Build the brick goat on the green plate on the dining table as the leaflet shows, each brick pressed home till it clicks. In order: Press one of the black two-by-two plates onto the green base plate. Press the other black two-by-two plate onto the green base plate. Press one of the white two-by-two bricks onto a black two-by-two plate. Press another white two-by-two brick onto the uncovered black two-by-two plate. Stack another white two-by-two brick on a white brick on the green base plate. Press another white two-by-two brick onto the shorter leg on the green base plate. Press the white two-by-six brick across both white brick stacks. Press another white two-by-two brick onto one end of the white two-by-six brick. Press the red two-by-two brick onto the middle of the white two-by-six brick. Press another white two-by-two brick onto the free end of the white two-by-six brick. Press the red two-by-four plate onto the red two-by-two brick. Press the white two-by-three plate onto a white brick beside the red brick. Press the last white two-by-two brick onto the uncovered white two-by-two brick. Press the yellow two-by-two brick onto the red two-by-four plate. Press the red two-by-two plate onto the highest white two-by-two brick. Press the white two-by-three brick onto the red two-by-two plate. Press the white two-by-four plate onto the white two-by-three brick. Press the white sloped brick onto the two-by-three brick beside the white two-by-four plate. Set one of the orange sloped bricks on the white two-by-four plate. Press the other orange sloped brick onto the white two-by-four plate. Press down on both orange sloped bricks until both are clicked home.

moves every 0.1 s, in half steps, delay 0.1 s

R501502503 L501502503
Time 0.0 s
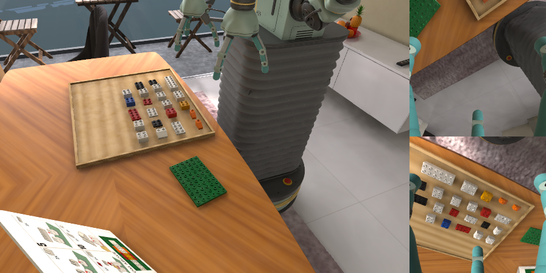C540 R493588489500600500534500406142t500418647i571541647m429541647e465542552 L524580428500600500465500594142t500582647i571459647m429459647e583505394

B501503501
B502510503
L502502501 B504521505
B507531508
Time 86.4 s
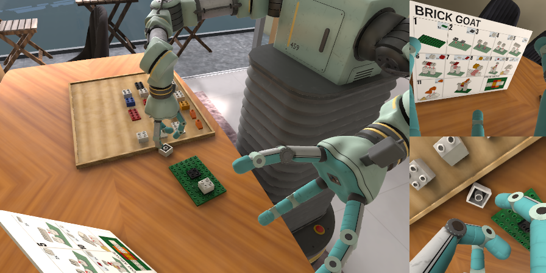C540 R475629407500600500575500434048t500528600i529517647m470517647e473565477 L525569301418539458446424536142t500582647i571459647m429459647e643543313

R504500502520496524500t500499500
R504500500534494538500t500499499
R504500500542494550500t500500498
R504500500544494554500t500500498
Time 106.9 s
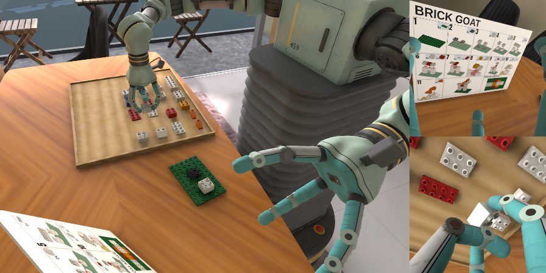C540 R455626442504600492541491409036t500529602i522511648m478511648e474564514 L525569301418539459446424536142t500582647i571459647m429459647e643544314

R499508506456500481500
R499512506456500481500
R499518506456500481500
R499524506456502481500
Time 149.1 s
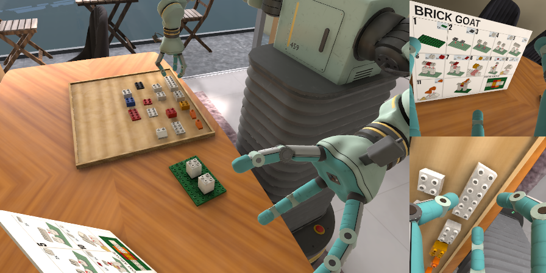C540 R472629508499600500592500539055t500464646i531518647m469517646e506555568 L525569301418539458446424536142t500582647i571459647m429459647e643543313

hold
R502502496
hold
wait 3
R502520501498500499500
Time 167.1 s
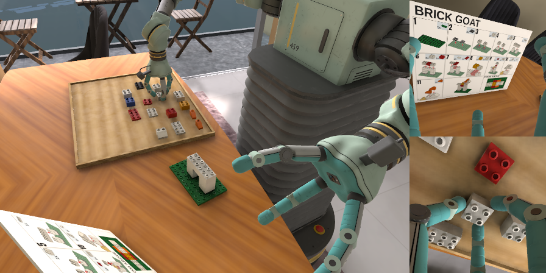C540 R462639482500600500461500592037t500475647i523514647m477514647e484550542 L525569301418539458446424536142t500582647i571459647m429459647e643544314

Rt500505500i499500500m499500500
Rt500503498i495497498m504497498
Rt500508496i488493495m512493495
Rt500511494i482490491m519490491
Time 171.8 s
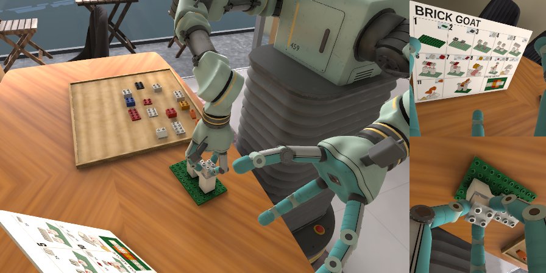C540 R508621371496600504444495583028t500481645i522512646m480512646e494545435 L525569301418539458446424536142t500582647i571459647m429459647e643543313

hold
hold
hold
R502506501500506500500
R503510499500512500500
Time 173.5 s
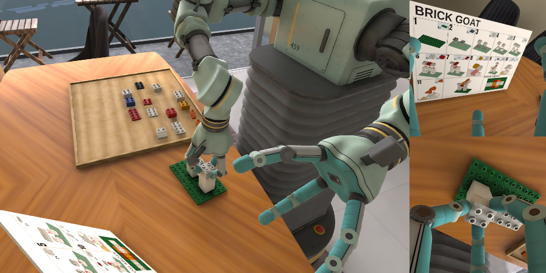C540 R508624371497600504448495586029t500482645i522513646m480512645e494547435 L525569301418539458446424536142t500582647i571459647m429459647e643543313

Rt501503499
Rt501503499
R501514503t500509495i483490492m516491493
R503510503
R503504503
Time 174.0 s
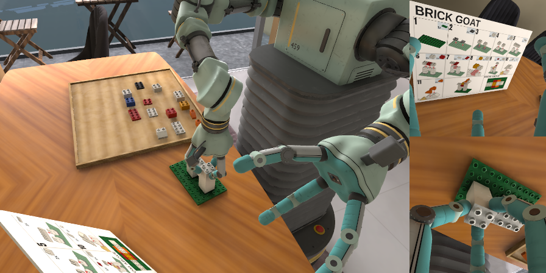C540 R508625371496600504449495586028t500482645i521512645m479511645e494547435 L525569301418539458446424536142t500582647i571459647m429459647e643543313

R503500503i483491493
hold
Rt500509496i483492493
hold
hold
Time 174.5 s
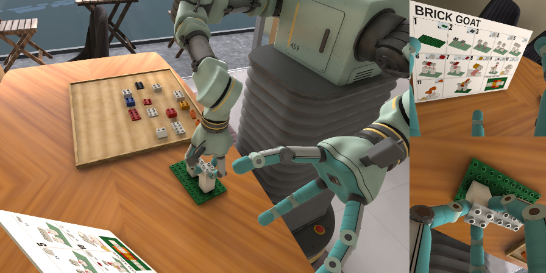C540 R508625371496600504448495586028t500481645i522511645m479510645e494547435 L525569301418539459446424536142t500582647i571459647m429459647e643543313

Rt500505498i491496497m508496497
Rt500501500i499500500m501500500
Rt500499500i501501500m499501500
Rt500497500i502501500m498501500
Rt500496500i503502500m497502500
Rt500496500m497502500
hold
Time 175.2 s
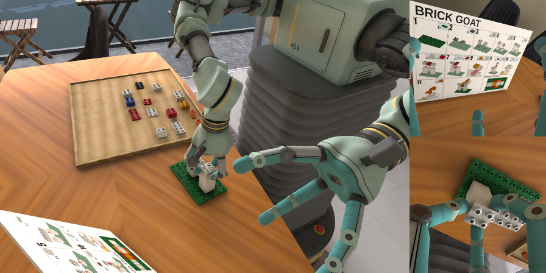C540 R508625371497600504448495586035t500477645i525513646m477512645e494547435 L525569301418539458446424536142t500582647i571459647m429459647e643543313

Rt500496500i500501500
Rt500495501i500501500m499502501
Rt500495501
hold
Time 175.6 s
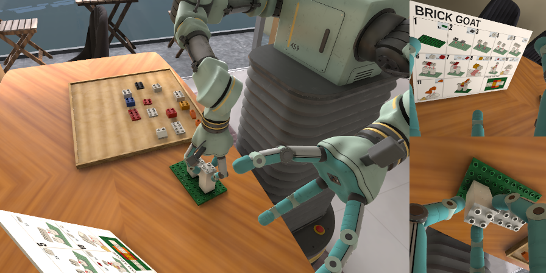C540 R508625371497600504448495586041t500472646i526514646m475514646e494547435 L525569301418539458446424536142t500582647i571459647m429459647e643543313

Ri501501501
hold
Rt500499500m499501500
R501490503
R501472503
R496452514498506499500
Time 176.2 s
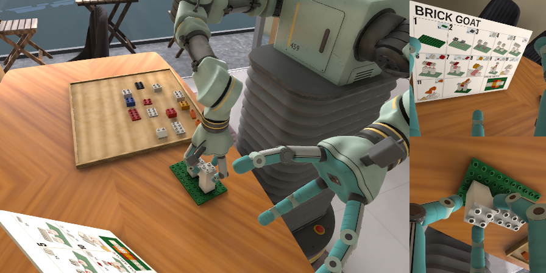C540 R508624371497600504448495586045t500470646i527515647m474515646e494547435 L525569301418539458446424536142t500582647i571459647m429459647e643543313

R488438534498514499500
R476442566498528499500
R465460598498544499500
R454484622500558500500
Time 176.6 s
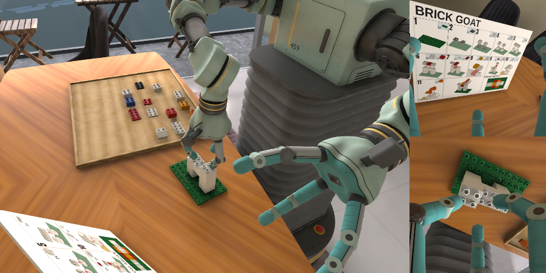C540 R506615377497600503456496590045t500470646i527515647m473515646e491541440 L525569301418539459446424536142t500582647i571459647m429459647e643543313

R450502633501570498500
R450512633499576497500
R453518630498580499500
R455520626498582499500
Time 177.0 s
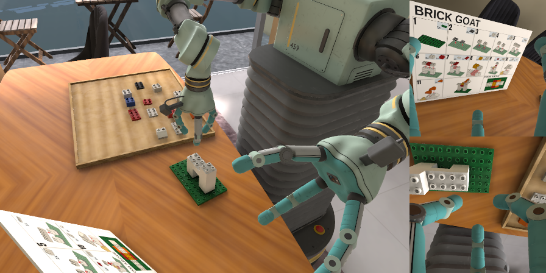C540 R497615397499600503493497600045t500470646i527515647m473515646e480539458 L525569301418539459446424536142t500582647i571459647m429459647e643543313

R455522624498584499500e463524628
R456524623498584499500e470532626
R455524624500584500500
R453524626499582502500
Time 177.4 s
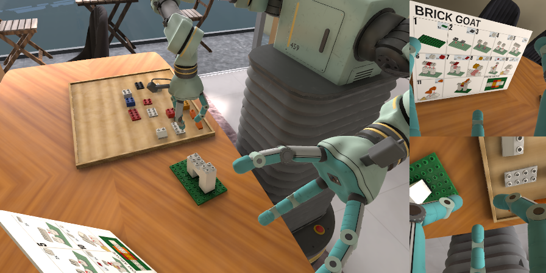C540 R490618417501600502538498592045t500470646i527515647m473515646e473543480 L525569301418539459446424536142t500582647i571459647m429459647e643544314

R453524630499582502500
R453524630499578502500
R454524628499570502500
R459526617500558500500
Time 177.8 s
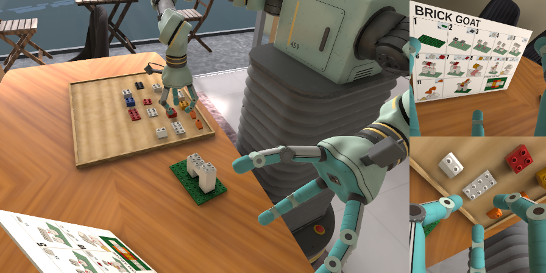C540 R482621437501600501575499567045t500470646i527515647m473515646e471548502 L525569301418539459446424536142t500582647i571459647m429459647e643543313

R464528600500544500500
R473532578500530500500
R482532553499518502500
R491526531
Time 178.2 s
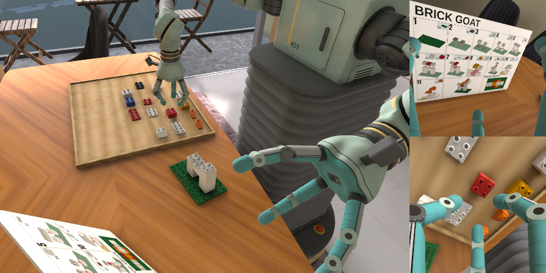C540 R476626452501600500589499546045t500470646i527515647m473515646e474551520 L525569301418539458446424536142t500582647i571459647m429459647e643543313

R496518515500504500500
hold
hold
hold
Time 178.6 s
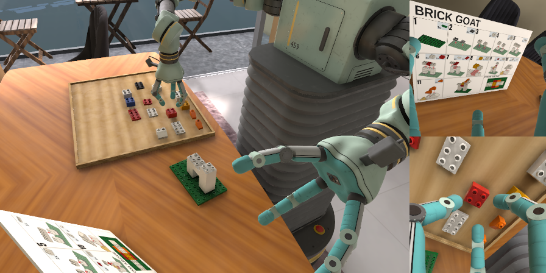C540 R475628455501600500590500544045t500470646i527515647m473515646e475553523 L525569301418539458446424536142t500582647i571459647m429459647e643543313

hold
hold
hold
R503502499
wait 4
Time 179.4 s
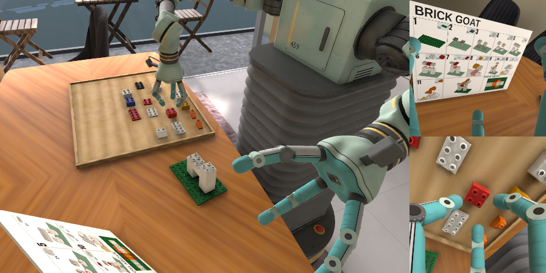C540 R476628455501600500590500544045t500470646i527515647m473515646e475553523 L525569301418539458446424536142t500582647i571459647m429459647e643543313

R499518502499502502500
R499536502
R499550502
R499554502
R499546502
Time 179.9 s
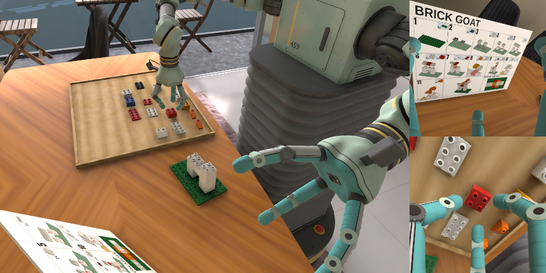C540 R475631455500600500590500543045t500470646i527515647m473515646e475556523 L525569301418539458446424536142t500582647i571459647m429459647e643543313

R502536501
R502522501
hold
hold
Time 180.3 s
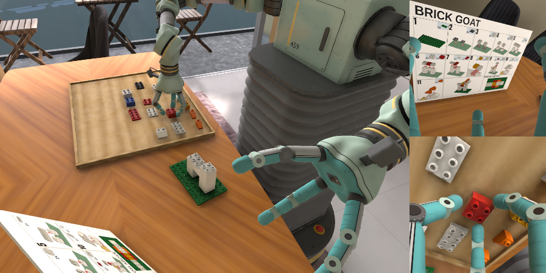C540 R475639455500600500590500543045t500470646i527515647m473515646e475559522 L525569301418539458446424536142t500582647i571459647m429459647e643543313

R501502503
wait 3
Rt500503500i496498499m503498500
Rt500504500i495497499
Ri495497500m504498501
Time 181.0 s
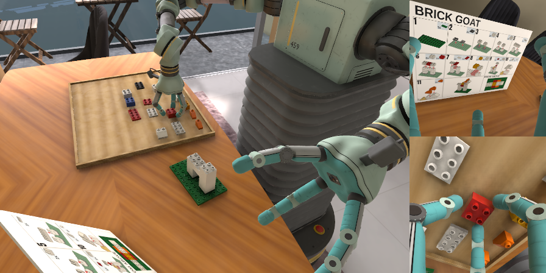C540 R475639455500600500590500543042t500471646i525514647m474515646e475560522 L525569301418539458446424536142t500582647i571459647m429459647e643543313

Rt500504500i496498500m504498500
Rt500504500i496498500m504498500
Ri500501500m501500500
Rt500504501
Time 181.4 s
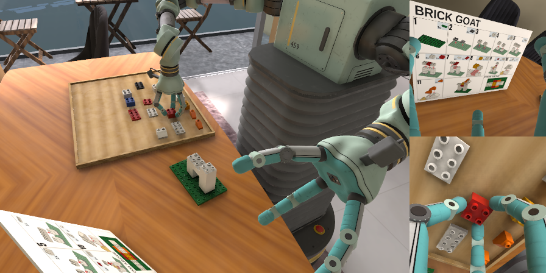C540 R475639455500600500590500543035t500476646i522513647m477513647e475560522 L525569301418539458446424536142t500582647i571459647m429459647e643543313

Rt500502499i495497498m506497498
Rt500507497i487492495m513493495
Rt500512494i481489491m519489491
Rt500513494i481490491
hold
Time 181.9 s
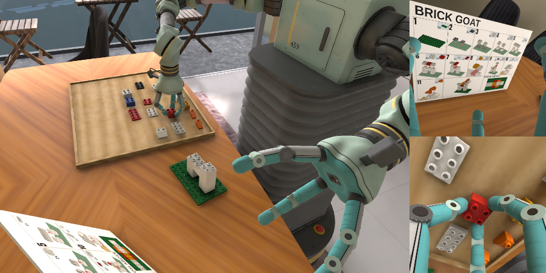C540 R475639455500600500590500543031t500478646i521511646m479512646e475560522 L525569301418539458446424536142t500582647i571459647m429459647e643543313

Rm518491491
Rt500511495
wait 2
R501484503
R503464499500502500500
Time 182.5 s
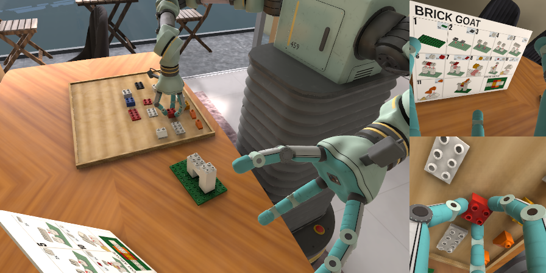C540 R475639455500600500590500543031t500478645i521511646m479512646e475560522 L525569301418539458446424536142t500582647i571459647m429459647e643543313

R509442480500510500500
R518432453500520500500
R531436418500536500500i481492491e478466419
R541446389503552499500
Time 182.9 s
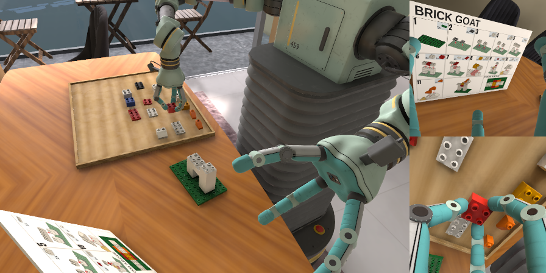C540 R477630451500600500593500537031t500478645i521511646m479512646e474556520 L525569301418539458446424536142t500582647i571459647m429459647e643543313

R546458372503566499500
R551466365501576498500
R550470367500582500500
R551472370498586499500
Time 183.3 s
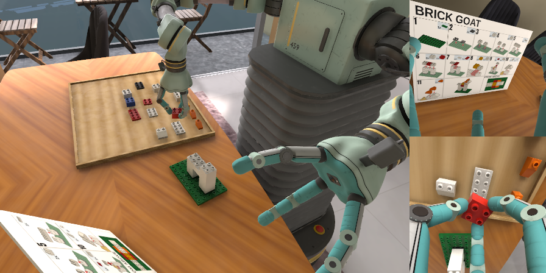C540 R484623430500600501600500502030t500478645i521511646m479512646e471554501 L525569301418539458446424536142t500582647i571459647m429459647e643543313

R549472371498586499500
R549472371499586497500
R550472369499586497500
R550472369499582497500
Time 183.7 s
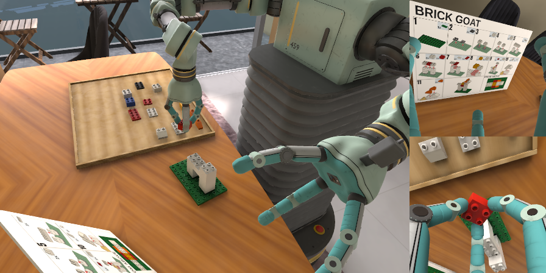C540 R491618409501600501590499456030t500478645i521511646m479512646e472556480 L525569301418539458446424536142t500582647i571459647m429459647e643543313

R549472371500574500500
R546476378500562500500
R540488395497548501500
R534500416497534501500
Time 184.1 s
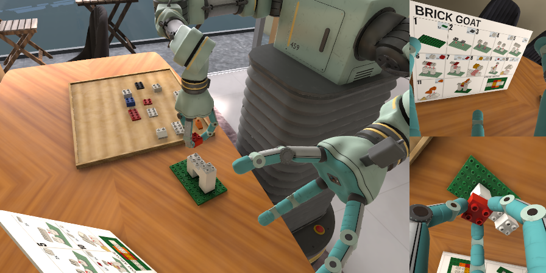C540 R499614388502600500565499424030t500478645i521511646m479512646e479557459 L525569301418539458446424536142t500582647i571459647m429459647e643543313

R523516447i481492491m519492492
R513524471
hold
hold
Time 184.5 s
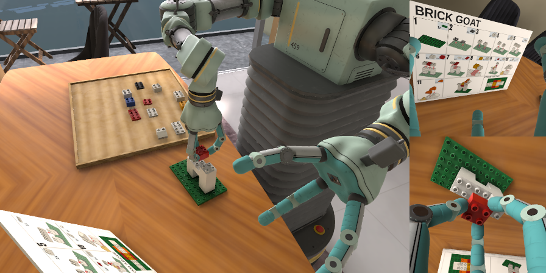C540 R502615379502600500556499417031t500478645i521511646m479512646e484558448 L525569301418539458446424536142t500582647i571459647m429459647e643543313

R502506501t500508497i480493491m519493491
hold
R501502503
hold
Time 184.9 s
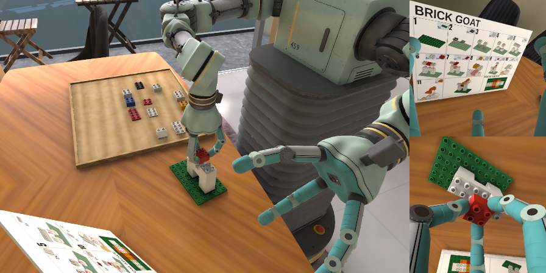C540 R502617378502600499556498417029t500480645i521511646m479511646e484559448 L525569301418539458446424536142t500582647i571459647m429459647e643543313

hold
hold
R500500504i479494490m520494491
hold
R500500504
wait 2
R501502507496502498500
R501502509494502498500
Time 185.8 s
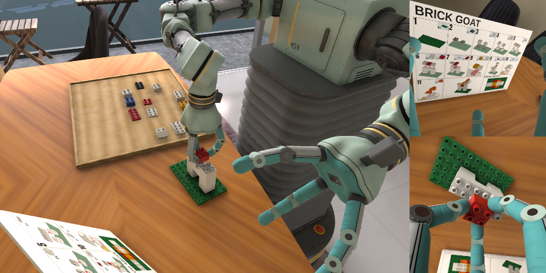C540 R502616379502600499556498417029t500480645i521511646m479512646e484559448 L525569301418539458446424536142t500582647i571459647m429459647e643543313

R501504509494500498500
R502508505
R501516503t500506498m521495491
R501524503498500499500
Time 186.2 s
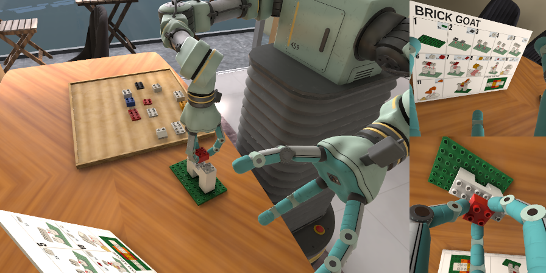C540 R502617380503600497556496417029t500480645i521511646m479512646e483560450 L525569301418539458446424536142t500582647i571459647m429459647e643543313

R501528503
R501528503i479494491
R501522503
R501516503
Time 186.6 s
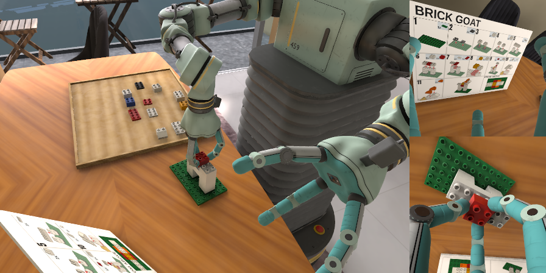C540 R502621379503600496556495417029t500480645i521511646m479512646e483563450 L525569301418539458446424536142t500582647i571459647m429459647e643543313

R502510501i479495490
R503506499
R504504500
R506504502
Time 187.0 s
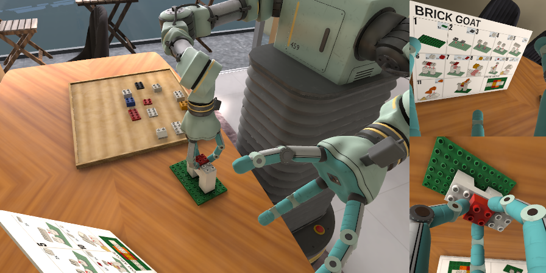C540 R502623379503600496556495417029t500480645i521511646m479512646e484564450 L525569301418539458446424536142t500582647i571459647m429459647e643543313

R505506504t500505498
R502508505
R500512504
R500518504
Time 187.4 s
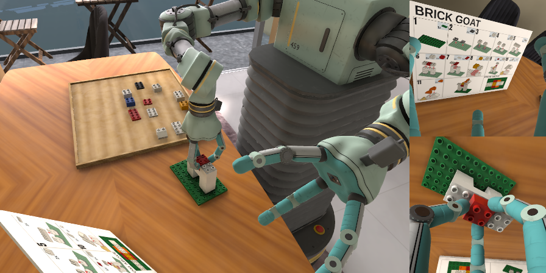C540 R503623379503600496556495417029t500480645i521511646m479512646e484565450 L525569301418539458446424536142t500582647i571459647m429459647e643543313

R500520504
R500522504m521495490
Ri479495491
hold
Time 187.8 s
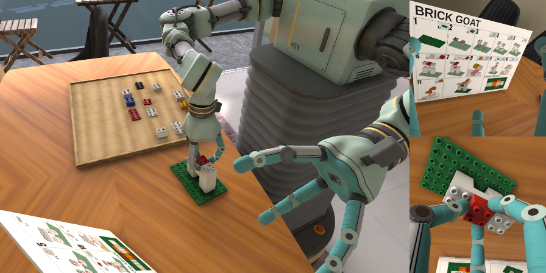C540 R503624379503600495556495417029t500481645i521512646m479512646e484566450 L525569301418539458446424536142t500582647i571459647m429459647e643543313

R501512503t500504499
R501508503
R501502503
R500500504m521496491
R500500504
R500500504t500504498i478496491
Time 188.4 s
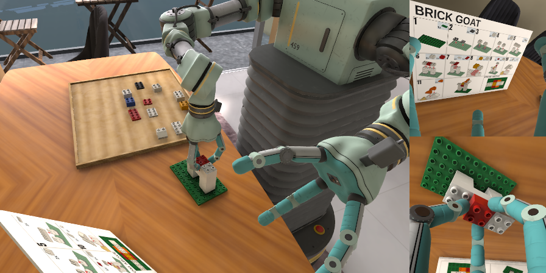C540 R503624379503600496556495417029t500480645i521512646m479512646e484565450 L525569301418539458446424536142t500582647i571459647m429459647e643543313

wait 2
Rt500502499i489497496m511497496
Rt500500501i500499500m501500500
Rt500498500i501501500m499501500
Rt500497500i502501500m498501500
Rt500496500i503502500m497502500
Rt500494501i504503500m496503500
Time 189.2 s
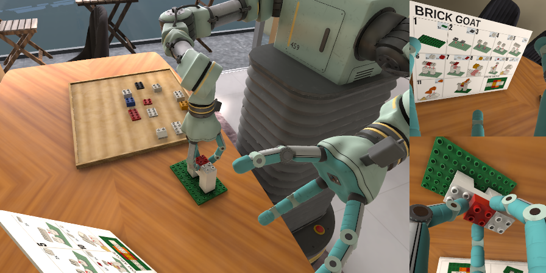C540 R503624379503600496556495417033t500479645i523513646m477513646e484565450 L525569301418539458446424536142t500582647i571459647m429459647e643543313

Rt500494501
Rt500495501m499501500
Rt500496500
Rt500498500
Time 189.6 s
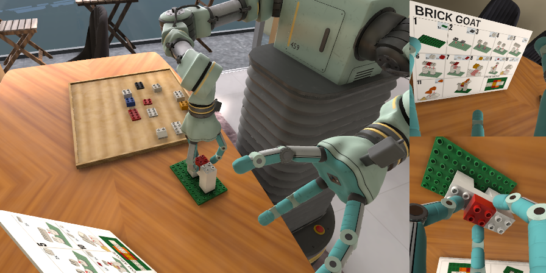C540 R503624379503600496556495417044t500472646i526515646m473516646e484565450 L525569301418539458446424536142t500582647i571459647m429459647e643543313

R501502503
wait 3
R501492503
R501474503
R496456515
R485446539
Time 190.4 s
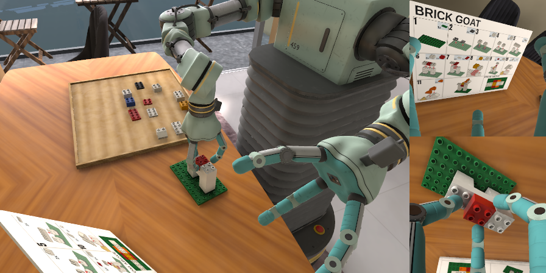C540 R503623379503600496556495417045t500470646i527515646m474516646e484564450 L525569301418539458446424536142t500582647i571459647m429459647e643543313

R474454571
R461472601502502501500
R454494622
R450506631502502501500
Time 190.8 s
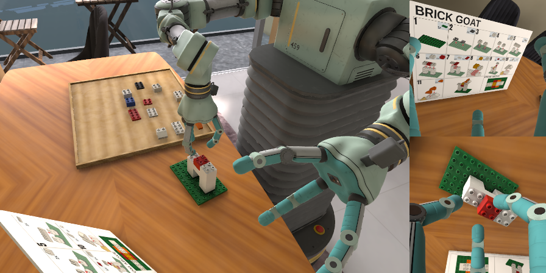C540 R499615388503600496556495417045t500470646i527515646m474516646e479560458 L525569301418539459446424536142t500582647i571459647m429459647e643543313

R451512636502502501500
R451514636
R451516636502502501500
R451516634502504501500
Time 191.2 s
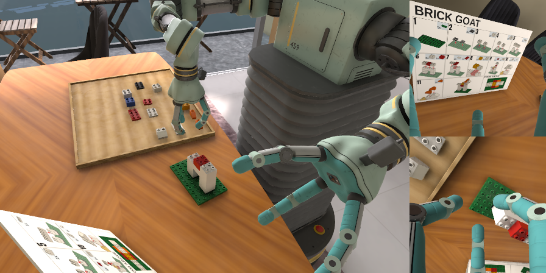C540 R491616409502600496555496417045t500470646i527515646m474516646e473560479 L525569301418539459446424536142t500582647i571459647m429459647e643543313

R451516634
R451516636502504501500
R451514636
R451514636504504502500
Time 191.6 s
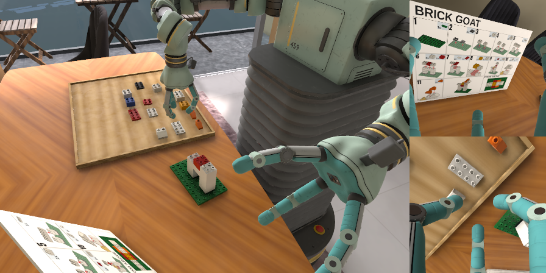C540 R483618430502600497554497416045t500470646i527515646m474516646e471560501 L525569301418539459446424536142t500582647i571459647m429459647e643543313

R451514636
R449516635
R451516636502502501500
R449516635502504501500
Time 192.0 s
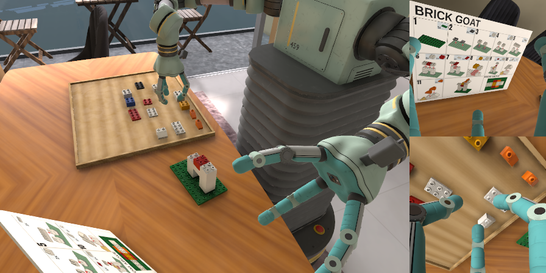C540 R476620449501600498552498415045t500470646i527515646m474516646e475560523 L525569301418539458446424536142t500582647i571459647m429459647e643543313

R451514636
R451514636
R453516630502502501500
R454516624
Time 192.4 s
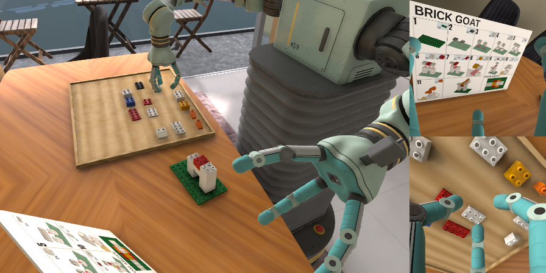C540 R466623473501600499551498414045t500470646i527515646m474516646e484559542 L525569301418539458446424536142t500582647i571459647m429459647e643543313

R459518611504502502500
R465520596
R476524572
R483526549
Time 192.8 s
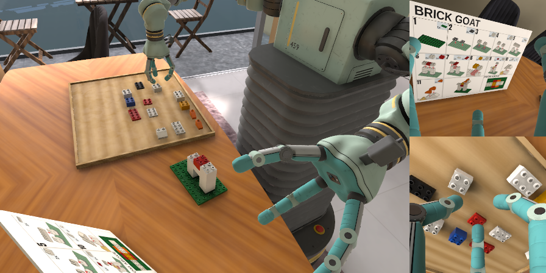C540 R459625491500600500550500413045t500470646i527515646m474516646e492558553 L525569301418539458446424536142t500582647i571459647m429459647e643543313

R490524528
R496516514
hold
hold
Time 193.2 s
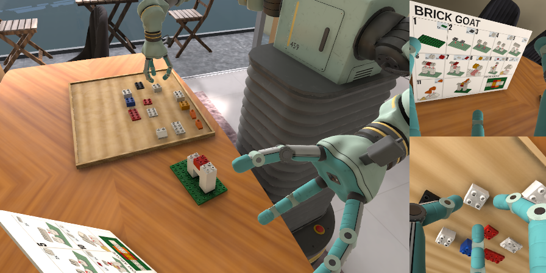C540 R457629498500600500550500413045t500470646i527515646m474516646e494559556 L525569301418539458446424536142t500582647i571459647m429459647e643543313

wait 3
R503502499
R503502497
hold
hold
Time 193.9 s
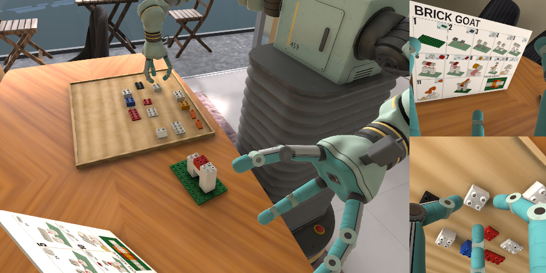C540 R457629498500600500550500413045t500470646i527515646m474516646e494559556 L525569301418539458446424536142t500582647i571459647m429459647e643543313

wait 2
R498510499
R494518498
R494530498498500499500
R498536499
